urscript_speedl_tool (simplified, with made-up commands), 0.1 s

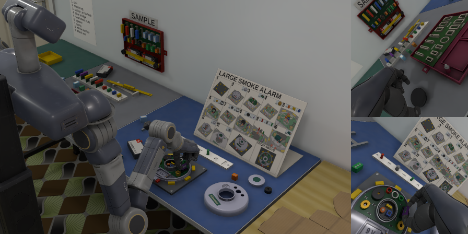R 23 1021 1317, 0 100 1, 71 -1 71, 10, tips 14 30 124, 15 65 125, 6 45 62, -10 42 56, -22 42 51. L -666 1025 1915, 2 100 0, -90 1 -43, 38, tips 15 -10 124, 15 -84 125, 6 -44 74, -10 -40 66, -21 -39 59. Base. Camera 1070, 0 53 85, 100 1 0

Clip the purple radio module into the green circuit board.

right: speedl(in_tool([0.000, 0.000, 0.000, 0.00, 0.00, 0.00]), a=5)
right: rq_move(222)
right: set_thumb([0.001, -0.018, -0.001])
right: set_index([0.000, 0.000, 0.000])
right: set_middle([0.000, 0.000, 0.000])
right: set_ring([0.000, 0.000, 0.000])
right: set_little([0.000, 0.000, 0.000])
left: speedl(in_tool([0.000, 0.000, 0.000, 0.00, 0.00, 0.00]), a=5)
left: rq_move(153)
left: set_thumb([0.000, 0.000, 0.000])
left: set_index([0.000, 0.000, 0.000])
left: set_middle([0.000, 0.000, 0.000])
left: set_ring([0.000, 0.000, 0.000])
left: set_little([0.000, 0.000, 0.000])
set_base([0.000, 0.000, 0.00])
